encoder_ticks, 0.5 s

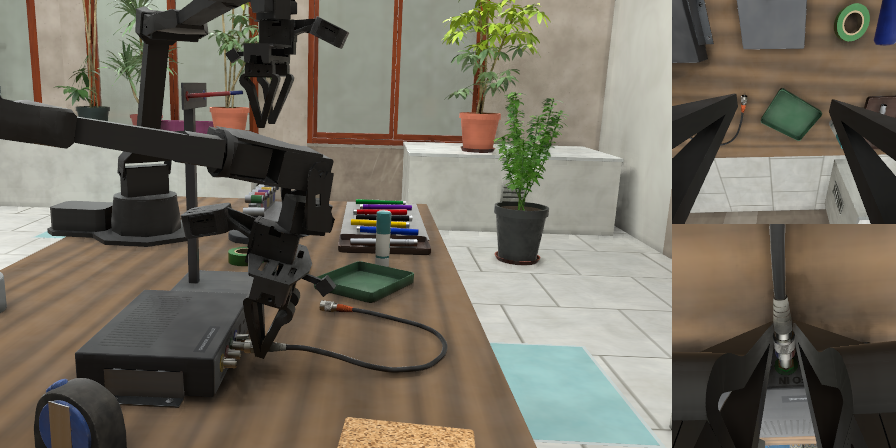R joints 41 48 53 9 90 -143, 430 -107 29, -25 -1 -97, 5 -100 0, 13. L joints 43 17 60 -1 104 42, 379 174 260, 0 2 -100, 1 100 2, 66. Camera 580 -753 313, -10 97 -22, 99 11 2
2514,2595,2652,2148,3076,425,13,2540,2244,2728,2038,3229,2530,66

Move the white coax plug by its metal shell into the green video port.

2517,2585,2671,2150,3065,429,8,2540,2244,2728,2038,3229,2530,66
